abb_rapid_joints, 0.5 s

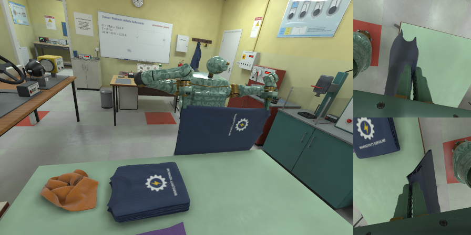R joints 134 73 -89 137 -115 122 115, 356 -285 1127, 29 0 -96, -96 2 -29, 4. L joints 135 82 -91 131 -121 127 95, 368 347 1129, 28 0 -96, 96 -1 28, 6. Torso joints 290. Base. Camera 1198 -620 1459, -86 30 -41, 27 95 13
T_ROB_R: MoveAbsJ [133.9,73.2,-88.6,137.5,-114.9,122.3,114.7], vmax, fine, tool0;
T_ROB_R: g_MoveTo 4.1;
T_ROB_L: MoveAbsJ [135.0,82.0,-91.2,131.5,-120.9,126.9,95.0], vmax, fine, tool0;
T_ROB_L: g_MoveTo 6.4;
Set_torso [290.1];
Set_base [0.0,0.0,0.0];

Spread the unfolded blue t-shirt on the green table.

T_ROB_R: MoveAbsJ [125.0,74.4,-97.1,139.8,-120.7,110.0,120.8], vmax, fine, tool0;
T_ROB_R: g_MoveTo 0.9;
T_ROB_L: MoveAbsJ [123.6,84.1,-96.1,133.6,-122.9,112.2,102.1], vmax, fine, tool0;
T_ROB_L: g_MoveTo 7.5;
Set_base [0.0,0.3,0.0];
